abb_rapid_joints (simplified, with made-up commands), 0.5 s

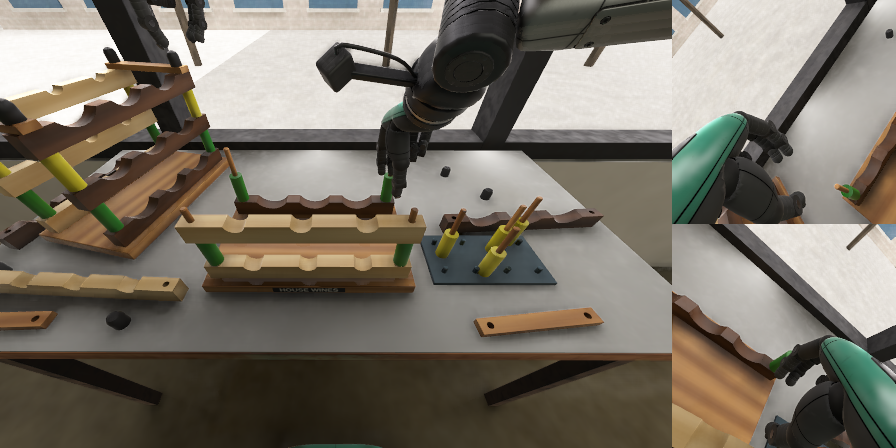R joints 146 41 -115 117 83 -70 76, 522 -89 967, -1 -2 -100, 100 1 -1, 46, tips 10 15 125, 24 76 126, 6 76 126, -10 40 66, -22 39 60. L joints 123 42 -69 69 89 -89 4, 635 225 1136, 1 0 -100, -90 44 0, 40, tips 15 -19 124, 23 -74 125, 6 -75 126, -10 -41 66, -22 -39 59. Torso joints 147. Base. Head 0 30. Camera 200 0 1186, 70 0 -71, 0 -100 0
T_ROB_R: MoveAbsJ [146.2,40.8,-114.7,117.1,83.3,-69.8,75.7], v10, fine, tool0;
T_ROB_R: g_MoveTo 46.0;
T_ROB_R: Set_thumb [10.2,14.9,124.5];
T_ROB_R: Set_index [23.8,75.7,125.7];
T_ROB_R: Set_middle [6.3,76.1,125.8];
T_ROB_R: Set_ring [-10.1,40.3,66.2];
T_ROB_R: Set_little [-21.5,38.7,60.0];
T_ROB_L: MoveAbsJ [123.2,41.6,-68.9,69.1,88.9,-88.8,3.8], v10, fine, tool0;
T_ROB_L: g_MoveTo 40.3;
T_ROB_L: Set_thumb [15.3,-19.1,124.3];
T_ROB_L: Set_index [23.5,-74.2,125.2];
T_ROB_L: Set_middle [6.4,-74.7,125.6];
T_ROB_L: Set_ring [-9.7,-40.6,65.9];
T_ROB_L: Set_little [-21.6,-39.1,59.3];
Set_torso [146.9];
Set_base [0.0,0.0,0.0];
Set_head [-0.2,30.5];

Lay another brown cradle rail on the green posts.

T_ROB_R: MoveAbsJ [140.5,50.3,-120.5,102.9,81.8,-59.8,53.3], v300, fine, tool0;
T_ROB_R: g_MoveTo 43.9;
T_ROB_R: Set_thumb [14.8,17.2,124.2];
T_ROB_R: Set_index [23.8,75.8,125.7];
T_ROB_R: Set_ring [-10.3,40.6,65.6];
T_ROB_R: Set_little [-21.3,38.6,60.0];
T_ROB_L: MoveAbsJ [123.7,41.0,-68.9,68.2,88.9,-89.3,3.4], v20, fine, tool0;
T_ROB_L: g_MoveTo 39.9;
T_ROB_L: Set_thumb [15.2,-19.1,124.3];
T_ROB_L: Set_index [23.4,-74.0,125.2];
T_ROB_L: Set_ring [-9.7,-40.8,66.1];
T_ROB_L: Set_little [-21.4,-39.5,58.9];
Set_base [0.2,0.2,0.0];
Set_head [-0.2,30.4];
